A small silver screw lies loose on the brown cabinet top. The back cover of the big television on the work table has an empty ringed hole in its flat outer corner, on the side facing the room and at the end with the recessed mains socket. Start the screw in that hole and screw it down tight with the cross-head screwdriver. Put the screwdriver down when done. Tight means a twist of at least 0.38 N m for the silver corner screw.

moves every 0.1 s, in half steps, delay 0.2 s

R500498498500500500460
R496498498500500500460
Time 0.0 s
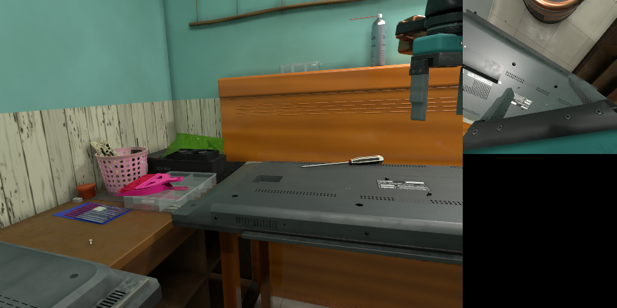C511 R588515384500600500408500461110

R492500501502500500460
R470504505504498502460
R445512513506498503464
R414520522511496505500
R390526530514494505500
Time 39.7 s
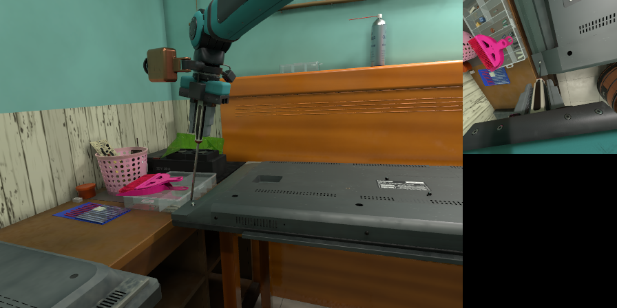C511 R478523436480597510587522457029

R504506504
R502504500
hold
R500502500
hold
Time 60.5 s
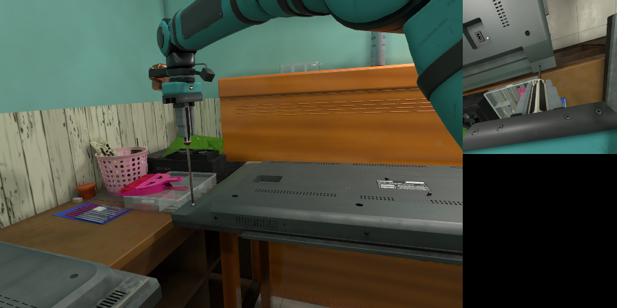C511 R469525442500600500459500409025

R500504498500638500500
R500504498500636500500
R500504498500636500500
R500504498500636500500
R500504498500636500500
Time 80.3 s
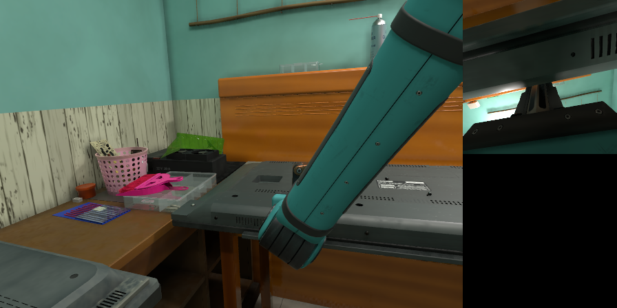C511 R539557415536507593407500536025

hold
hold
hold
R502500498
R502504498
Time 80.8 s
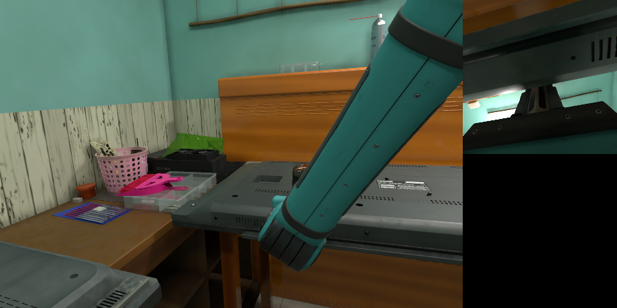C511 R539558415536506593407500536025

R502508498
R500506498
R500504498
hold
R500502500498500500525
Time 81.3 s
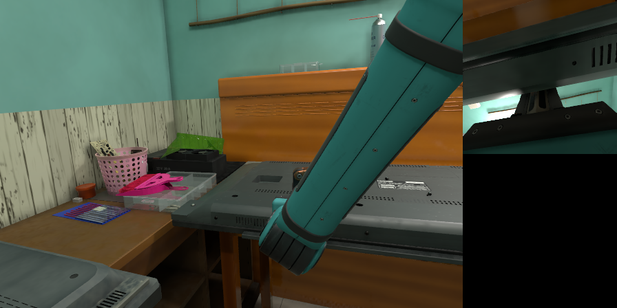C511 R539559415536506593407500536025

hold
hold
hold
hold
hold
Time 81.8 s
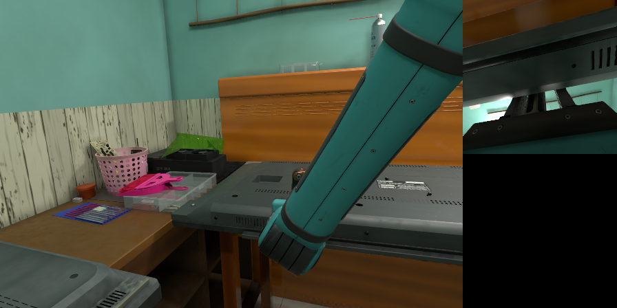C511 R539560415536506593407500536050

R502496496
R499494494
R497490488
R494482482
R491472473498500500500
R489462467494500503500
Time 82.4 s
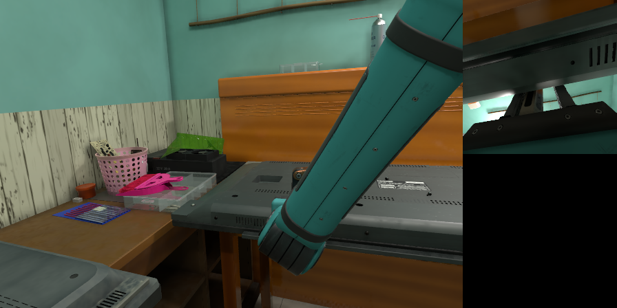C511 R539559414536507593407500536050

R486450461485500507500
R484440455475500510500
R484430453467500513500
R484428451465500513500
R484434457467500513500
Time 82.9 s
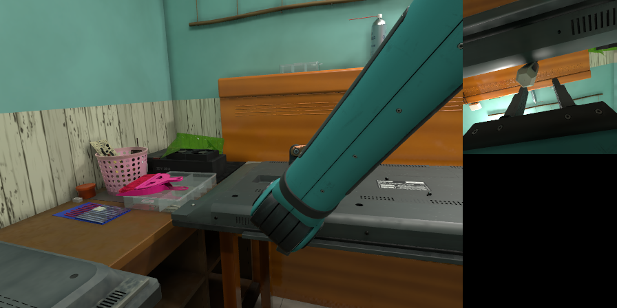C511 R536549406536517592407500536050

R485446463473498511500
R490464475481498508500
R495478484
R499488494496500502500
hold
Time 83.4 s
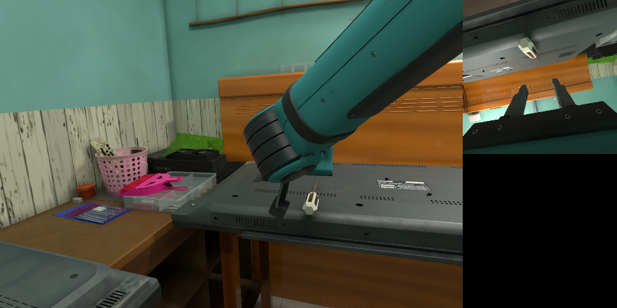C511 R533538398533539586407500536050

hold
hold
hold
hold
hold
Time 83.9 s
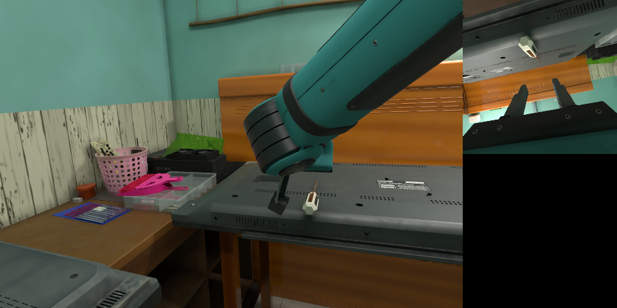C511 R533537398533540586407500536050

hold
hold
hold
hold
hold
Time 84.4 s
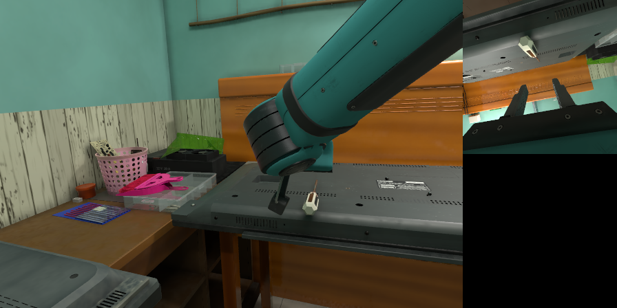C511 R533537398533540586407500536050

done
